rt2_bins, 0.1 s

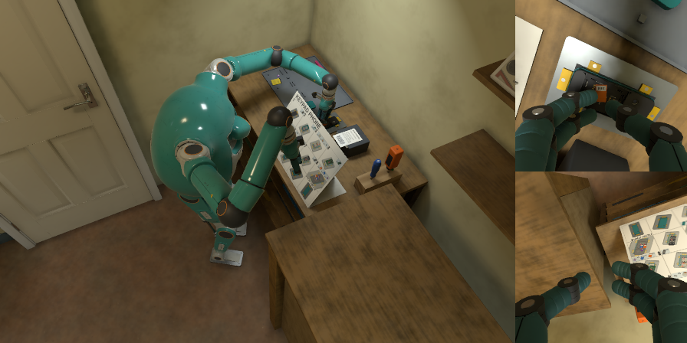R 391 -256 1236, 26 2 -97, -23 97 -4, 22, tips 0 -20 145, 12 19 146, -12 19 147. L 514 302 880, 1 1 -100, 58 81 1, 8, tips 0 13 146, 12 -12 146, -12 -12 147. Base. Camera 379 -1019 2275, -9 57 -82, 99 11 -3

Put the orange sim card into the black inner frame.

0 128 128 128 128 128 128 210 128 128 128 128 128 128 128 128 128 128 128 127 129 127 128 240 128 128 128 128 128 128 128 128 128 128 128 128
